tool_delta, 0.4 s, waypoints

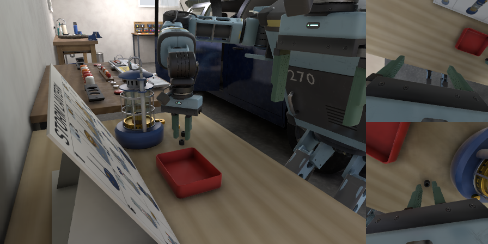R -4 317 709, 0 100 0, -93 0 36, 26. L 185 111 359, 0 100 0, -48 0 88, 110. Base. Camera 349, 0 36 93, 100 0 0

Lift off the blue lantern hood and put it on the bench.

R500499336501500534498 L500500500 B500500500
